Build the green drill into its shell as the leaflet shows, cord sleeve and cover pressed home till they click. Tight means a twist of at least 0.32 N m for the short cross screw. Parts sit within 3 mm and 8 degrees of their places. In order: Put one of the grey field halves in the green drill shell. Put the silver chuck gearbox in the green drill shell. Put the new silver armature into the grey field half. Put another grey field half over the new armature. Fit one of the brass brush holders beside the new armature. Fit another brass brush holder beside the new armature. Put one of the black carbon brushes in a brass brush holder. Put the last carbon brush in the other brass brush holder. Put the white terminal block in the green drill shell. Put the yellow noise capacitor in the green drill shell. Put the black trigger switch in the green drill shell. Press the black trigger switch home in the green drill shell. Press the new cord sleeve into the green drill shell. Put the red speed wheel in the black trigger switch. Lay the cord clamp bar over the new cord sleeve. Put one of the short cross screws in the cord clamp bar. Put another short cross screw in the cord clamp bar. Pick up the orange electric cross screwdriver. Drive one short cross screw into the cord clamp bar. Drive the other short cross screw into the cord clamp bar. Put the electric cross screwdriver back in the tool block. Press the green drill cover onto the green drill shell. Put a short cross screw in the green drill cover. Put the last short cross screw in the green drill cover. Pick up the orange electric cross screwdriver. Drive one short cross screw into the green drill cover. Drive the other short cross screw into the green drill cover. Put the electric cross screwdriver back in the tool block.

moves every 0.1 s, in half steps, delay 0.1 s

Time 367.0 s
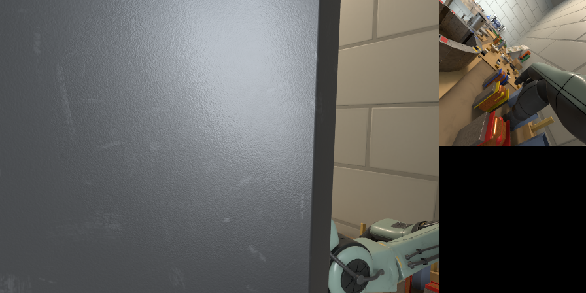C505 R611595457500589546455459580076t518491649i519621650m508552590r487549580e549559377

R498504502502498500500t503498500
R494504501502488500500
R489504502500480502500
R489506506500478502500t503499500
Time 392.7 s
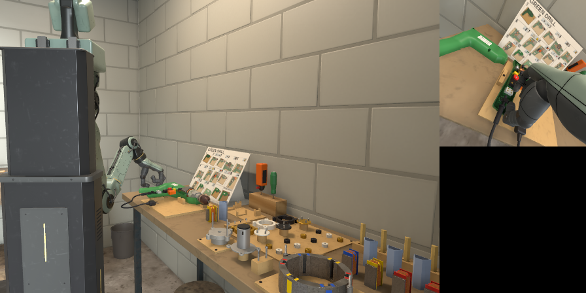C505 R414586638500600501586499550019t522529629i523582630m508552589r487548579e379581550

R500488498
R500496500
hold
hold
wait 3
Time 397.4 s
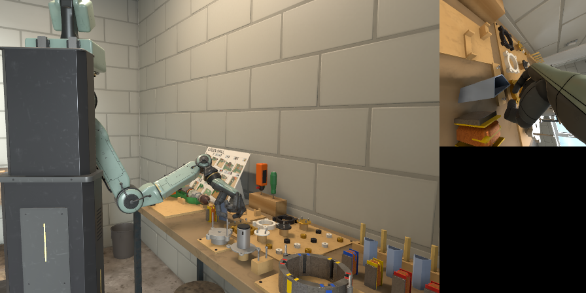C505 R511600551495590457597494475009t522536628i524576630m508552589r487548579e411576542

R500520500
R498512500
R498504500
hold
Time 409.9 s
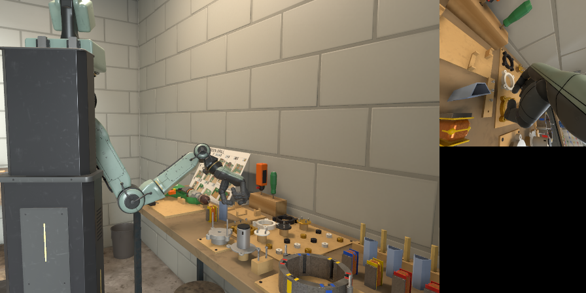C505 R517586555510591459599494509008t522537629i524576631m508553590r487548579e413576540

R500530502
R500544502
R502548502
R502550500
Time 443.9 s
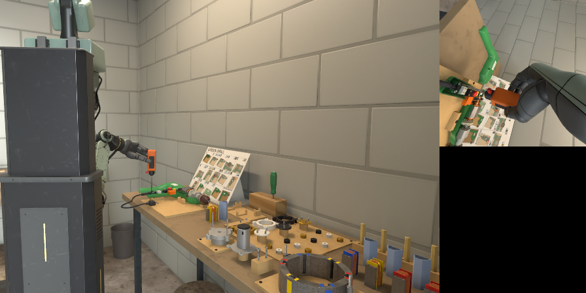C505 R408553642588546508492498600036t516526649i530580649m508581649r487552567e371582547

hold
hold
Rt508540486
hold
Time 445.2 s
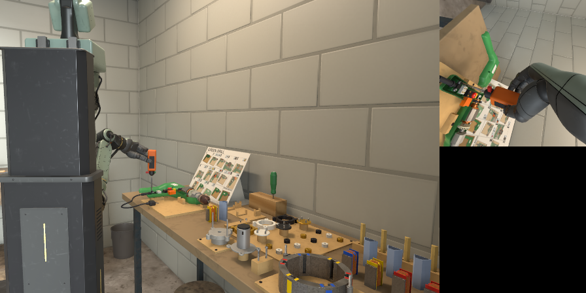C505 R408552642587547517481500598036t520528648i531582650m509583650r487552567e372583545

R500490498
R498488498t503538487m499482493
hold
hold
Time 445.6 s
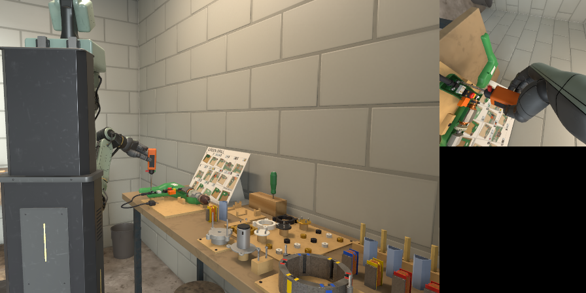C505 R408550642586547519478500598036t520528648i531583650m509583650r487552567e372583545

R500498500
hold
R500496500t502538487
R504488499500498498500
R513478497
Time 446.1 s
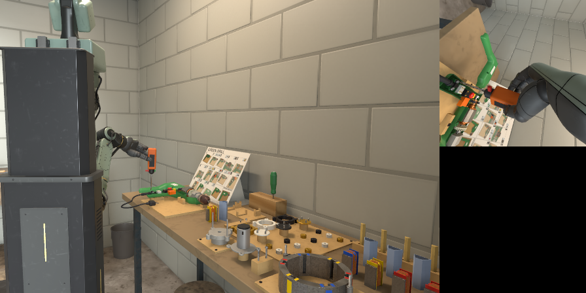C505 R409549642586547519478500598036t520528648i531583650m509583650r487552567e372583545

R540478492500498500500
R570482486500496500500
R590482482500494500500
R596482481500492500500t501538487
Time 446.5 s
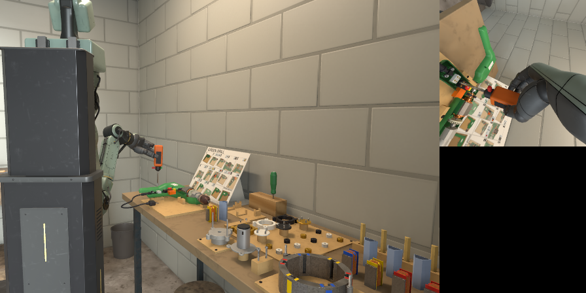C505 R420545640586547521475501597036t519528648i531583650m509583650r487552567e375582547

R598480482500492500500
R596482481500494500500
R596482481500494500500
R596482481500494500500
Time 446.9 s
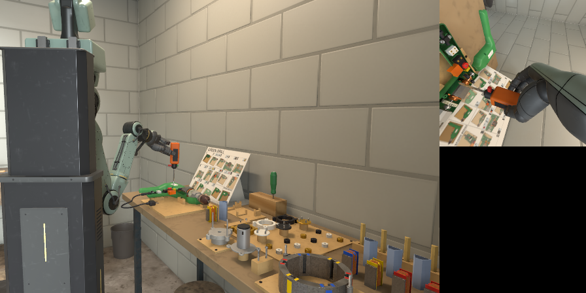C505 R441541636584547526470500595035t518528648i531582650m509583650r487552567e384581549

R598480482500494498500
R600480482500494498500
R600480480500494500500
R600480480500494500500
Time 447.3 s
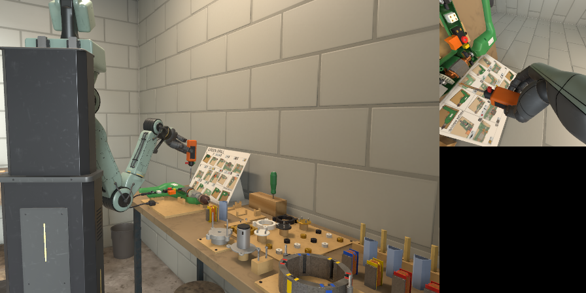C505 R464537633583547531465500594035t518528648i531582650m509583650r487552567e397578551

R602480480500494500500
R602480480500492500500
R600480480500492500500
R600480480500494498500
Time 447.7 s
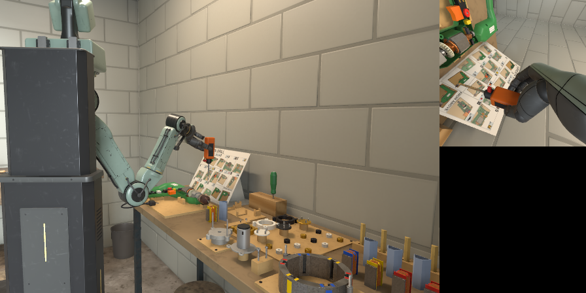C505 R487534629580547536459500591035t518528648i531582650m509583650r487552567e413573552

R600484482500494498500
R600488482500494500500
R602492480500494500500
R603498478500492500500
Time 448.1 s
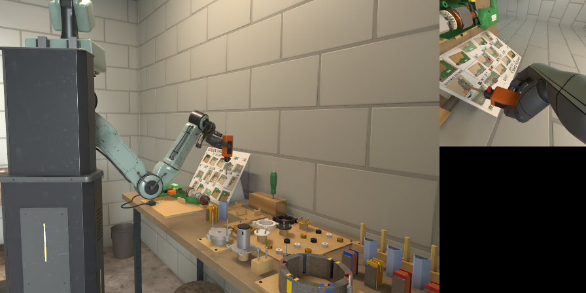C505 R509531625578548540454500589035t518528648i531582650m509583650r487552567e429565551

R600506480502492498500
R600514480502494498500
R598520482500494500500
R598522482498494500500
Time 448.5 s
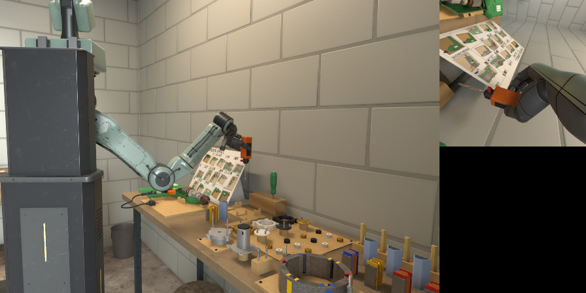C505 R532533621576547545449500586035t518528648i531582650m509583650r487552567e442556547

R585532485500494498500
R564546487500496498500
R534548493
R510540500
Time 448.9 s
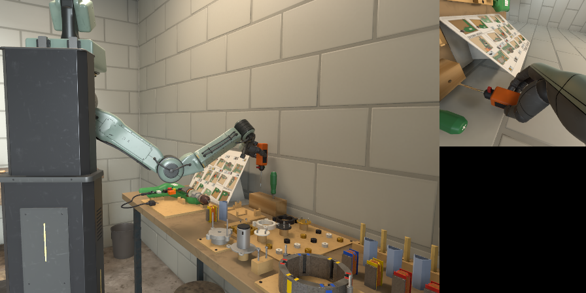C505 R550542617574547548446500584035t518528648i531582650m509583650r487552567e451547544

R495526503
hold
hold
hold
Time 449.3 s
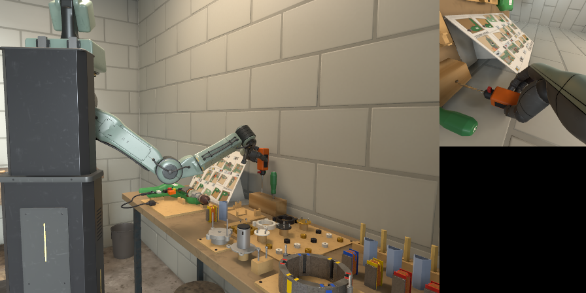C505 R550546618574547548446500584035t518528648i531582650m509583650r487552567e450548544

hold
hold
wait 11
R498496500502498500500
R496496501504498499500
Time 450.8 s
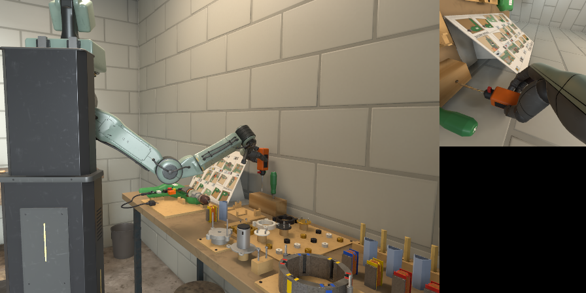C505 R550546618574547548446500584035t518528648i531582650m509583650r487552567e450548544

R496498501
hold
hold
hold
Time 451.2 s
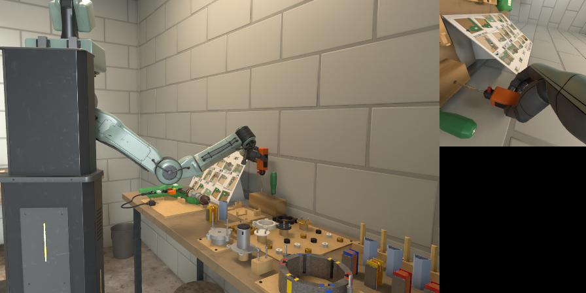C505 R550546618574546549445499584035t518528648i531582650m509583650r487552567e450548544

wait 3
R498504500
R498512500
R498516500
R498514500
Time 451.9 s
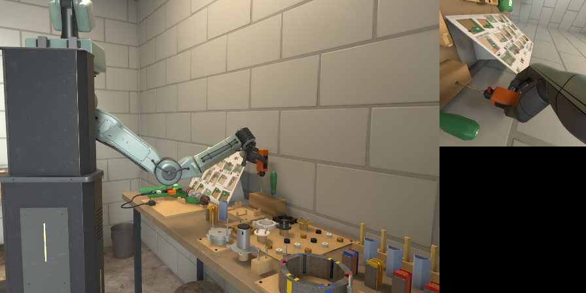C505 R549548618574546549445499584035t518528648i531582650m509583650r487552567e449549544

R498512500
R498508500
hold
hold
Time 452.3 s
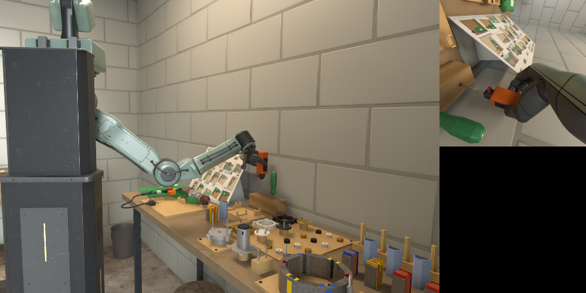C505 R549551618574546549445499584035t518528648i531582650m509583650r487552567e448550543

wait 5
R498510498
R499524496
R497536495
R495540495
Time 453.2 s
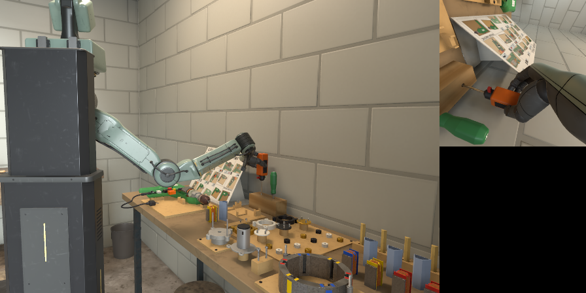C505 R549554618574546549445499584035t518528648i531582650m509583650r487552567e448551543

R497538493
R499532496
R498526498
R498518498
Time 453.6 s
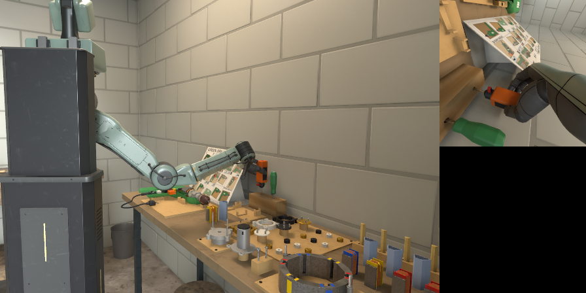C505 R549562617574546549445498584035t518528648i531582650m509583650r487552567e446554542

hold
hold
hold
R500500500t501529492i498487497m499486496
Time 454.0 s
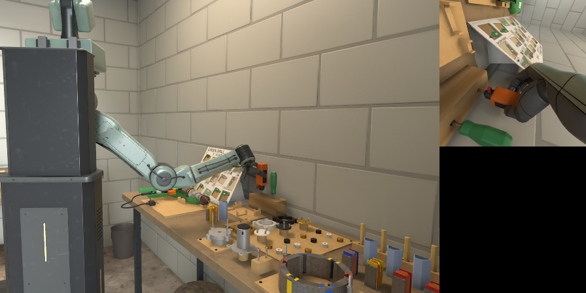C505 R549565617574546549445498584036t518528648i531582650m509583650r487552567e445554542

Rt500510498i499496499m500495499
Rt500499500i500501500m500501500
hold
Ri500501500
Rt500500499m500501500
Rt500498500i500503500m500503500
Rt501494500i500507500m500507500r500498504
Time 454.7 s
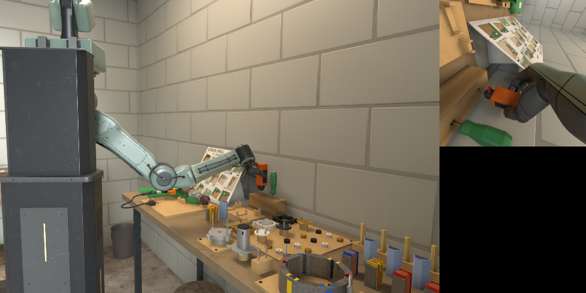C505 R549565617574546549445499584040t518526648i531585650m509585650r487552567e445554542

Rt501491500i500510500m499509499r500497507
Rt501491500i500510500m499509499r500497508
Rt501495500i500506500r500499507
Ri500502500m500502500r500499505
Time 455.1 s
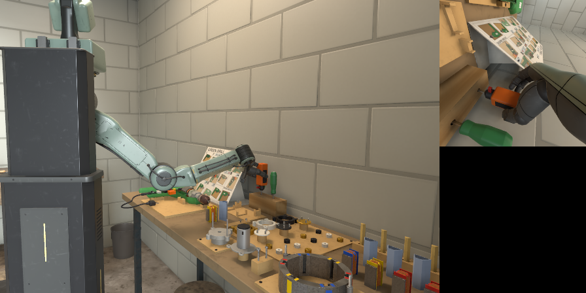C505 R549565617574546549445499584058t519517648i531595650m508595650r487549574e445554542

Rr500500504
hold
hold
R491498494
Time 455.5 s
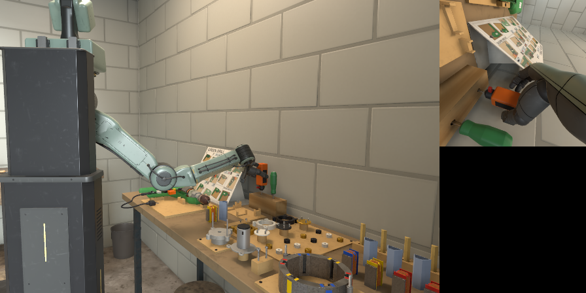C505 R549565617574546549445499584062t519515648i531597650m508597650r487549579e445554542

R480496488
R466492479
R453490470
R448490465
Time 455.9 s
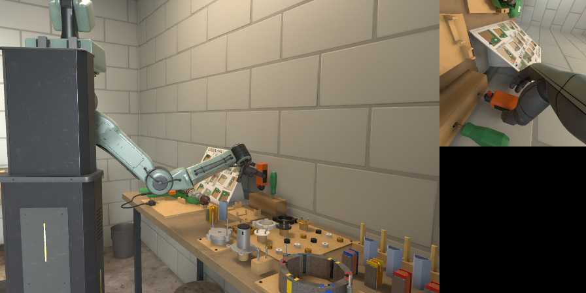C505 R543564613574546549445499584062t519515648i531597650m508597650r487549580e442558540

R452492467
R464494476
R477496485
R489498494
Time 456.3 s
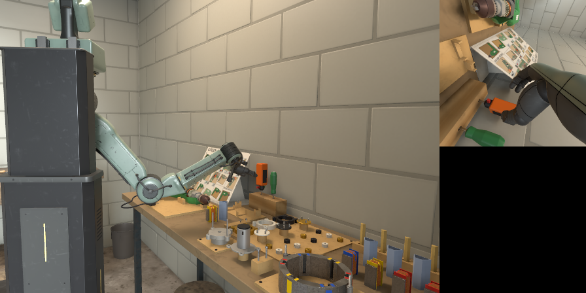C505 R534562607574546549445499584062t519515648i531597650m508597650r487549580e434565536

hold
hold
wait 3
R500502500
hold
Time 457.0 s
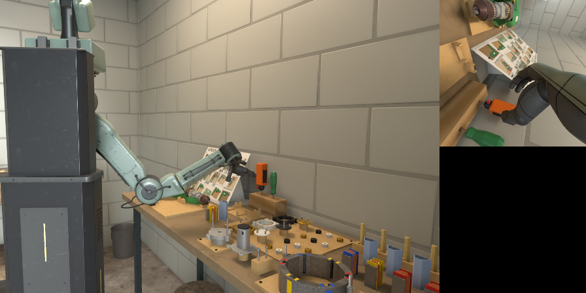C505 R533562607574546549445499584062t519515648i531597650m508597650r487549580e433566536

R500500500
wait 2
Ri500501500
Rt500493502i499508502m499505501r500498506
Rt500483502i498514502m499514502r499501529
Rt500477500i497522500m498523501r497533559
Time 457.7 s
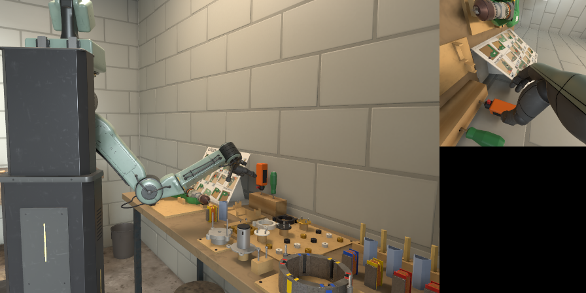C505 R533562607574546549445499584071t519511650i530603651m508600650r487547584e433566536

Rt500480497i497520497m498523499r497566557
Rm498515498r499565533
Rr500541506
Ri500503499r500521498
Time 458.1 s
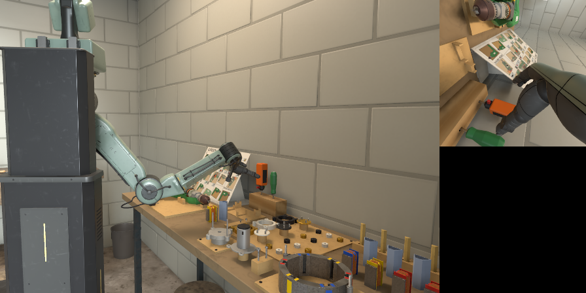C505 R533562607574546549445499584115t519488648i527623650m506625650r484611647e433565536

Rt500499500r500512498
hold
Rr500502500
hold
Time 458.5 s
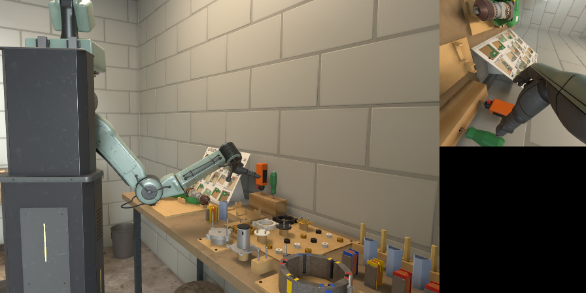C505 R533562607574546549445499584115t519487647i527624649m505626650r484626645e433565536

R495500505500504502500t500504501i500497500m500496500r500496500
R482498517499508504500t500509503i500495502m500496501r500496500
R464498537496514509500t500501500i500499500m500498500r500499500
R447498558493522515500t500503501m500499500r500499500
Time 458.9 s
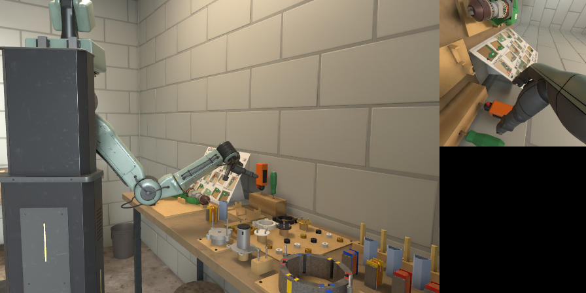C505 R531562609575548546449498586109t519492649i527619651m505622650r484622645e431566537

R437496569490528516500t500498500
R432498572492528517500r500499500
R432498574494528519500
R432498572494530521500
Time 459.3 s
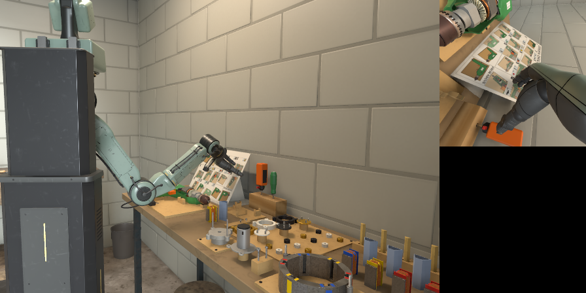C505 R517562623575560526468498595112t519491649i527622650m505622650r484622645e423570545

R432498572496530520500
R434502572498528520500
R434504572498528520500
R434504572500528520500
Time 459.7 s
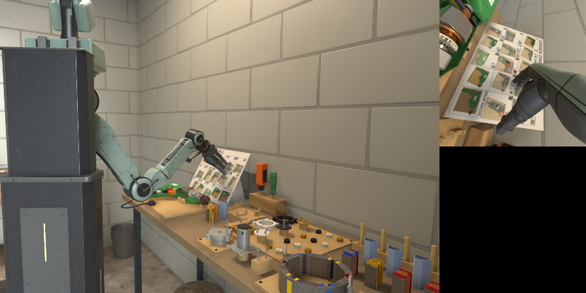C505 R502563638569572508491498600112t519490649i527622650m505622650r484622645e417569557

R434506570500528520500
R434508570502528521500
R434510570504530521500
R436512570504530521500
